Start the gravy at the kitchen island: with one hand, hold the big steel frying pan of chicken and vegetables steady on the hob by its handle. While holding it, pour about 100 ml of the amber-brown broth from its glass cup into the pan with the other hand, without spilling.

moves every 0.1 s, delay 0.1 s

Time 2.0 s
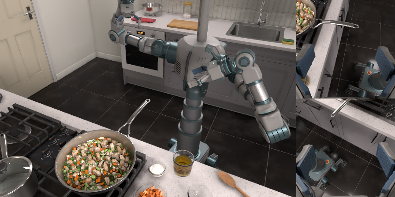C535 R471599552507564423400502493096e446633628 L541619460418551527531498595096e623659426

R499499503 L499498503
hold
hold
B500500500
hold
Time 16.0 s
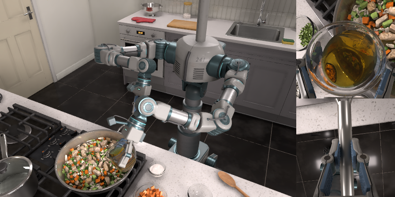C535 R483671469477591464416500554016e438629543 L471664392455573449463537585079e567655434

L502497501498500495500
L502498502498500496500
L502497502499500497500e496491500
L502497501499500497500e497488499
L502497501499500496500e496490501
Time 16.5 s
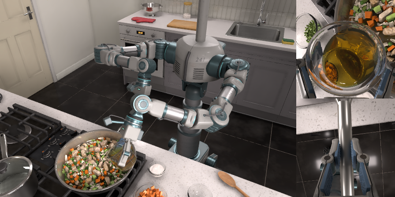C535 R483671469477591464416500554016e438629543 L471664392463575446467544584079e565652435

L502497501499500496500e493493503
L501497502499500496500e494495504
L502498502498500497500e495495502
L502498501498500497500e493497503
L502497500499500497500e492497504
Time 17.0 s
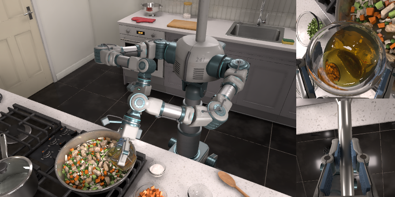C535 R483671469478591464416500554016e438629543 L471664392468576444470548582079e564648435

L502497501499500496500e493495504
L502497502498500496500
L501498502499500496500
L501498502499500497500
L501497501499500497500
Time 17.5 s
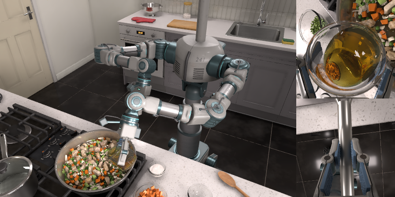C535 R483671469477591464416500554016e438629543 L471664392474577442474552581079e561646437

L502497501499500496500
L502497502498500496500
L501498502498500497500
L501498501499500497500e494494504
L502498501499500496500e496490503
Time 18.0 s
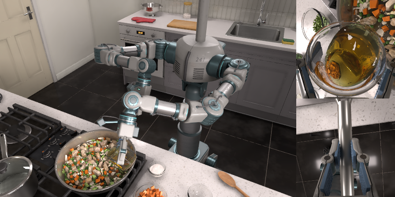C535 R483671469478591464416500554016e438629543 L471664392479577440477556580079e559644438

L502498501499500496500e493491504
L502498501499500497500e494495504
L502498502499500497500
L501498502499500496500
L501497502499500496500
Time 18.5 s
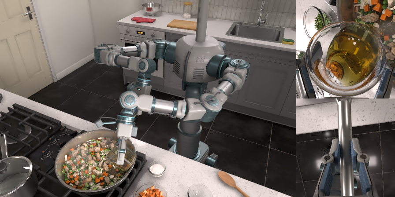C535 R483671469478591464416500554016e438629543 L471664392484577439481559579079e557641439

L501498502498500497500
L502498501498500497500
L502498501499500496500
L501498502499500497500
hold
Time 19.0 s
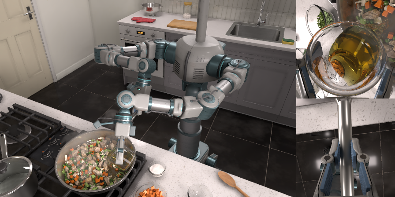C535 R483671469478591464416500554016e438629543 L471664392489577437485562577079e554639441

L502498501
hold
hold
hold
hold
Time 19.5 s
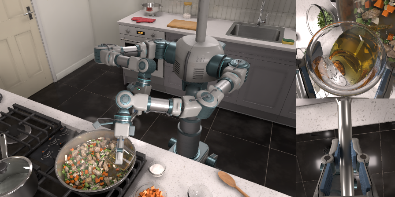C535 R483671469478591464416500554016e438629543 L471665392490576436486562577079e553639442

hold
L503498501500500499500
hold
hold
hold
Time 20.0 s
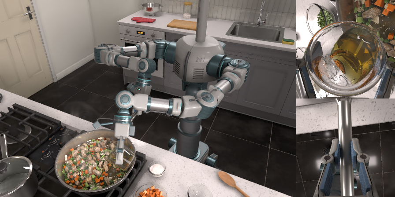C535 R483671469478591464416500554016e438629543 L471665392491577436486562577079e553639442

hold
hold
hold
hold
hold
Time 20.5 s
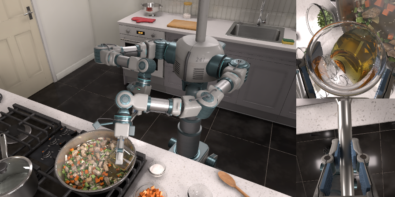C535 R483671469478591464416500554016e438629543 L471665392491577436486562577079e553639442

hold
hold
L502497501500500502500
L502497501501500505500
L503497501503500508500
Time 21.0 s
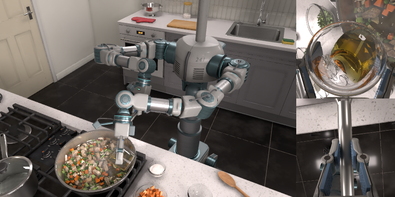C535 R483671469478591464416500554016e438629543 L471664392490576436486562577079e554639441

L503497501504500511500
L502497501505500515500
L501497501506500517500
L501497501506500517500
L501497501506500517500
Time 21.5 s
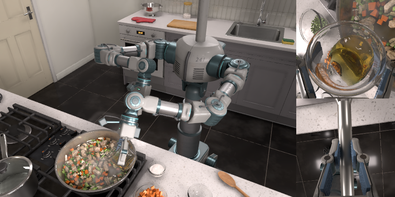C535 R483671469478591464416500554016e438629543 L471664392472577443472551582079e563644435

L500498501506500517500
L501499502505500517500
L507496504505500517500
L516492506505501516500
L530488509505501515500
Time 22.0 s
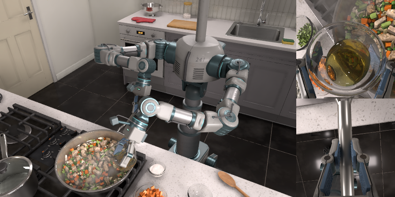C535 R483671469478591464416500554016e438629543 L472663392448570451459530586079e575653430

L542486512505500514500
L548488514505500513500
L549492515505501512500
L549497515505503511500
L549502515504504509500
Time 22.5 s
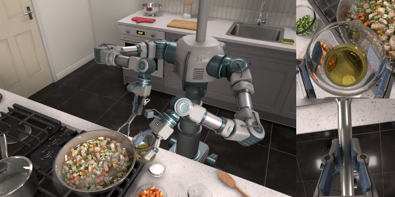C535 R483671469478591464416500554016e438629543 L494658399430557457454510588079e603664426

L547508515503506507500
L545515516502508505500
L541523515501509502500
L537531514501509500500
L529538512501508500500
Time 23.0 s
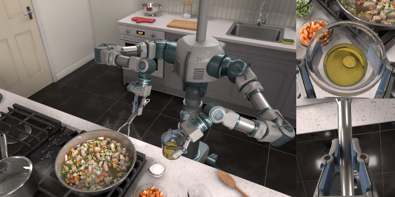C535 R483671469478591465416500554016e438629543 L519665407419550469464501593079e636668432

L521543509500506500500
L513542506
L508537504500501499500
L504527503
L501518502
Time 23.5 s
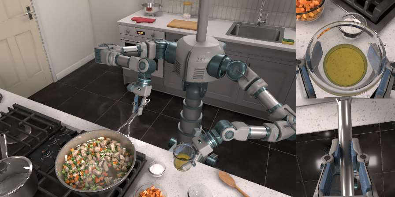C535 R483671469477591465416500554016e438629543 L529687410417550476472500596079e652669441

L500511502
L501507502
L501503502
hold
L500500501
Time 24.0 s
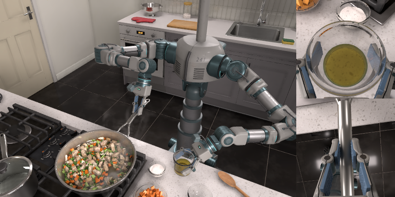C535 R483671469477591465416500554016e438629543 L530694410417550476472500596079e652672442

hold
hold
hold
hold
hold
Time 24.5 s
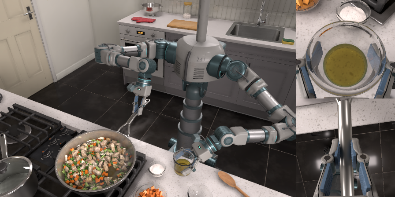C535 R483671469477591465416500554016e438629543 L530694410417550476472500596079e652672442

hold
hold
hold
hold
hold
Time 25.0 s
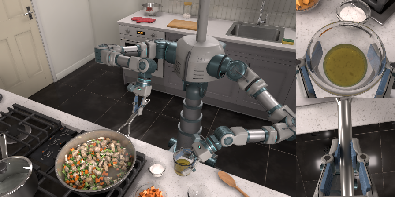C535 R483671469477591465416500554016e438629543 L530694410417550476472500596079e652672442

hold
hold
hold
hold
hold
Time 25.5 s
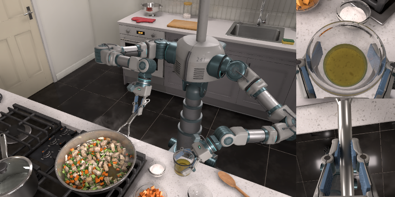C535 R483671469477591465416500554016e438629543 L530694410417550476472500596079e652672442

hold
hold
hold
hold
R500498501500500500540 L500501502500500500517
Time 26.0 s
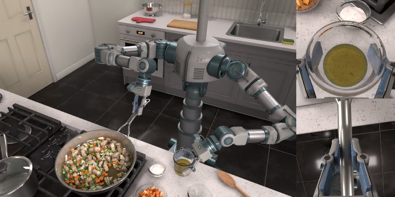C535 R483671469477591465416500554016e438629543 L530694410417550476472500596079e652672442

R500498501500500500540
R500498501500500500540
R500499502500500500540
R500499502500500500540
R500499502500500500531
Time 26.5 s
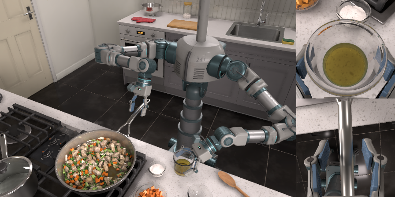C535 R484671469477591465416500554065e438629543 L530695410417550476472500596096e652672443

hold
hold
R500497503 L502497502
R501492504 L506494503
R503485507 L512488505
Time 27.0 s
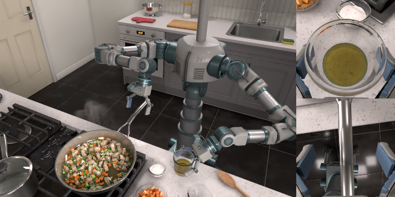C535 R484671469477591465416500554096e438629543 L530694410417550476472500596096e653672443

R505476510 L519481507
R507468512 L525474509
R507462513 L528466509
R507460512e505476501 L527463509
R506463511e505477502 L523464508
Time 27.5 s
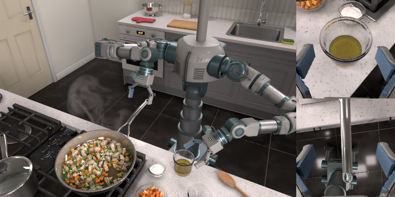C535 R486657474477591464416500554096e439622544 L541683413417550476472501596096e664656445

R504471509e504481503 L517470507
R502481506e503486503 L511479505
R501488503e503490501 L506486503
hold
R500498501
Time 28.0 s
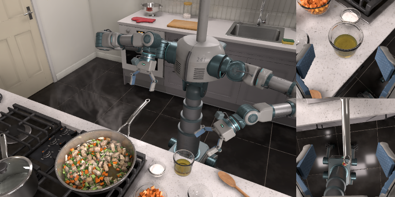C535 R489643477477591465416500554096e441612546 L550670416417550476472501596096e672638450

hold
hold
hold
hold
L498498502
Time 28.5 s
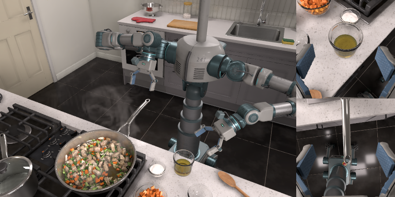C535 R489643477477591465416500554096e441611545 L550670416417550476472500596096e672638450

hold
hold
hold
hold
hold
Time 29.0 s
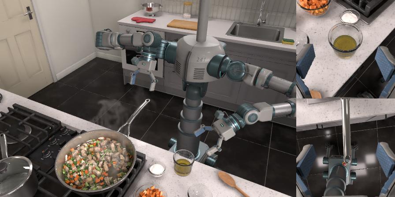C535 R489643477477591465416500554096e441611545 L549669416417550476472500596096e672639450

hold
hold
hold
hold
hold
